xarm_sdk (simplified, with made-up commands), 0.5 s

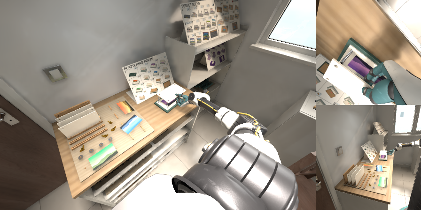R 483 -602 96, 100 9 0, 0 -1 -100, 0, tips 17 41 124, 25 54 125, 9 53 125, -10 43 56, -22 42 51. Base. Head -40 46. Camera 54 -58 707, 53 -44 -72, -64 -77 0
arm.set_servo_cartesian([483.1, -601.8, 96.1, -90.1, -0.4, -84.7])
arm.set_gripper_position(0)
arm.move_thumb(16.7, 40.7, 123.8)
arm.move_index(24.7, 54.1, 125.4)
arm.move_middle(9.0, 53.4, 124.7)
arm.move_ring(-10.0, 43.2, 55.8)
arm.move_little(-21.8, 42.1, 51.2)
base.move(0.0, 0.0, 0.0)
head.move(-40.0, 46.1)

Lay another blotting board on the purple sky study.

arm.set_servo_cartesian([485.8, -597.1, 72.4, -92.4, -2.3, -84.1])
arm.move_thumb(17.5, 68.3, 110.6)
arm.move_index(21.0, 41.0, 119.7)
arm.move_middle(4.5, 38.9, 116.8)
arm.move_ring(-10.4, 42.6, 56.0)
arm.move_little(-21.2, 41.2, 52.0)
base.move(-0.1, 0.0, 0.0)
